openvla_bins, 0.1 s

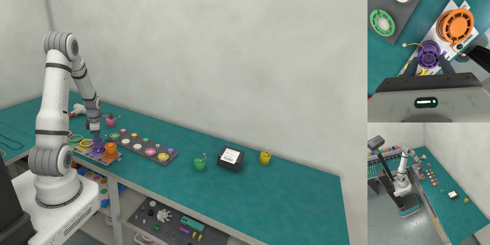R -476 95 1266, -7 87 49, 28 49 -83, 57. Base. Camera 807, 7 -87 -48

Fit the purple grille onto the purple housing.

128 128 128 128 128 128 171 128 128 128
